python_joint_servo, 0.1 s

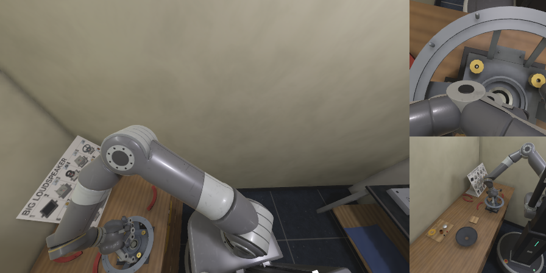R joints -51 54 40 101 -62 79 -91, 159 441 71, 5 -39 -92, -100 -1 -5, 38, tips 0 30 122, 30 -53 60, 0 91 176, -30 -54 58. Torso joints 818. Base. Camera 16 142 864, 64 -13 -75, -20 -98 0
arm.servo_j([-0.892, 0.937, 0.697, 1.755, -1.085, 1.376, -1.589])
arm.gripper.move(0.038)
arm.move_thumb(0.000, 0.030, 0.122)
arm.move_index(0.030, -0.053, 0.060)
arm.move_middle(0.000, 0.091, 0.176)
arm.move_ring(-0.030, -0.054, 0.058)
torso.move(0.818)
base.move(0.000, 0.000, 0.000)

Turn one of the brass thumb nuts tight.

arm.servo_j([-0.886, 0.906, 0.709, 1.766, -1.074, 1.394, -1.597])
arm.gripper.move(0.020)
arm.move_thumb(0.000, 0.030, 0.124)
arm.move_index(0.030, -0.052, 0.060)
arm.move_middle(0.000, 0.073, 0.182)
